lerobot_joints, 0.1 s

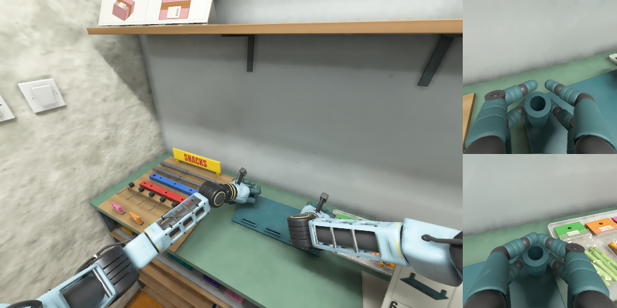R joints 94 5 -131 76 -142 70 33, 666 -109 58, 80 -34 -49, -39 -92 0, 0, tips 20 -9 129, 19 2 129, -19 15 130, -19 -25 132. L joints 35 26 -34 77 45 -34 82, 701 139 61, 78 -42 -47, -48 -88 0, 10, tips 19 15 129, 19 -11 127, -19 -21 132, -19 17 131. Torso joints 683. Base. Head 20 32. Camera 147 30 584, 79 29 -54, 34 -94 0
{"right_j1.pos": 93.5, "right_j2.pos": 5.4, "right_j3.pos": -130.6, "right_j4.pos": 75.6, "right_j5.pos": -142.1, "right_j6.pos": 70.1, "right_j7.pos": 33.1, "right_grip.pos": 0, "right_thumb_x.pos": 20.3, "right_thumb_y.pos": -8.6, "right_thumb_z.pos": 129.0, "right_index_x.pos": 18.6, "right_index_y.pos": 2.3, "right_index_z.pos": 129.0, "right_middle_x.pos": -18.6, "right_middle_y.pos": 15.5, "right_middle_z.pos": 130.4, "right_ring_x.pos": -18.6, "right_ring_y.pos": -25.0, "right_ring_z.pos": 132.3, "left_j1.pos": 35.2, "left_j2.pos": 25.5, "left_j3.pos": -34.3, "left_j4.pos": 77.5, "left_j5.pos": 45.3, "left_j6.pos": -34.1, "left_j7.pos": 82.0, "left_grip.pos": 9, "left_thumb_x.pos": 18.6, "left_thumb_y.pos": 14.7, "left_thumb_z.pos": 128.9, "left_index_x.pos": 18.6, "left_index_y.pos": -11.3, "left_index_z.pos": 127.5, "left_middle_x.pos": -18.6, "left_middle_y.pos": -21.4, "left_middle_z.pos": 132.2, "left_ring_x.pos": -18.6, "left_ring_y.pos": 16.8, "left_ring_z.pos": 131.0, "t1.pos": 682.5, "forward.pos": 0.0, "left.pos": 0.0, "turn_left.pos": 0.0, "pan.pos": 19.9, "tilt.pos": 32.0}

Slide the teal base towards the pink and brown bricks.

{"right_j1.pos": 94.8, "right_j2.pos": 5.9, "right_j3.pos": -130.8, "right_j4.pos": 82.9, "right_j5.pos": -142.8, "right_j6.pos": 75.7, "right_j7.pos": 37.0, "right_grip.pos": 0, "right_thumb_x.pos": 18.6, "right_thumb_y.pos": 13.0, "right_thumb_z.pos": 115.9, "right_index_x.pos": 18.6, "right_index_y.pos": -28.5, "right_index_z.pos": 103.4, "right_middle_x.pos": -18.6, "right_middle_y.pos": -22.3, "right_middle_z.pos": 105.5, "right_ring_x.pos": -18.6, "right_ring_y.pos": 21.2, "right_ring_z.pos": 105.3, "left_j1.pos": 29.9, "left_j2.pos": 29.1, "left_j3.pos": -32.5, "left_j4.pos": 85.9, "left_j5.pos": 43.6, "left_j6.pos": -35.9, "left_j7.pos": 85.2, "left_grip.pos": 0, "left_thumb_x.pos": 18.6, "left_thumb_y.pos": 4.9, "left_thumb_z.pos": 124.8, "left_index_x.pos": 18.6, "left_index_y.pos": 1.4, "left_index_z.pos": 120.8, "left_middle_x.pos": -18.6, "left_middle_y.pos": 5.7, "left_middle_z.pos": 119.3, "left_ring_x.pos": -18.6, "left_ring_y.pos": -5.9, "left_ring_z.pos": 120.1, "t1.pos": 683.1, "forward.pos": 0.0, "left.pos": 0.0, "turn_left.pos": 0.0, "pan.pos": 19.8, "tilt.pos": 32.0}
